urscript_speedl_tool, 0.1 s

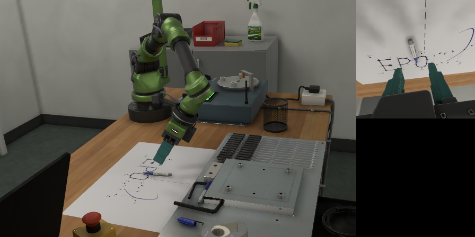R -79 503 1028, -50 86 14, -27 0 -96, 44. Camera 572, -3 36 93, 100 7 0

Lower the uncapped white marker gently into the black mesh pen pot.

speedl(in_tool([0.048, -0.004, 0.081, -0.01, -0.33, -0.02]), a=5)
rq_move(166)
